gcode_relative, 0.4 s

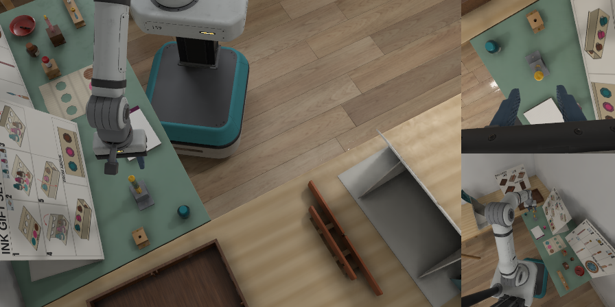R 662 1 196, 12 0 -99, 22 -97 3, 52. Base. Camera 1018 297 1206, -38 -5 -92, -13 99 0

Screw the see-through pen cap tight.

G91 G1 X-39.7 Y-0.3 Z39.0 A0.2 B-14.8 C0.0 S80.3
